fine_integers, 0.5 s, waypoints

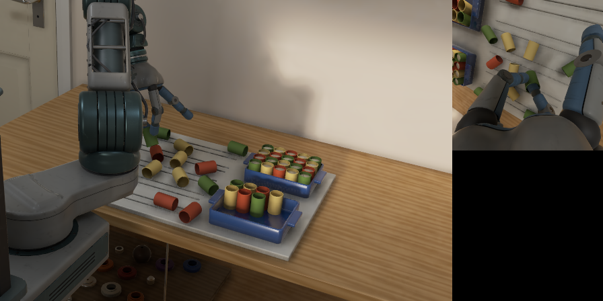R 552 23 99, -19 -39 -90, 42 80 -43, 0, tips 0 -9 157, 118 0 143, 0 9 158, -117 0 145. Base. Camera -736 -620 764, 85 29 -44, 37 -93 9
55174,2254,9928,-7109,-28838,6597,0,0,-939,15738,11832,0,14287,0,858,15754,-11655,0,14467,0,0,0

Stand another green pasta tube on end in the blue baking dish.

52936,-6039,10892,-11964,-27434,4159,0,0,-734,15688,11615,0,14483,0,560,15619,-11606,0,14514,-2,0,3
